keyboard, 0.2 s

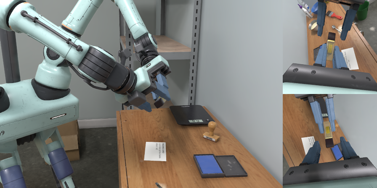R 42 246 664, 62 57 54, 76 -60 -23, 56. L 58 247 715, 19 56 -81, -76 60 24, 21. Camera 1171, 0 32 95, 100 0 0

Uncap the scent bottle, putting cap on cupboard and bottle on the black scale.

R> i1 x40 L> x21
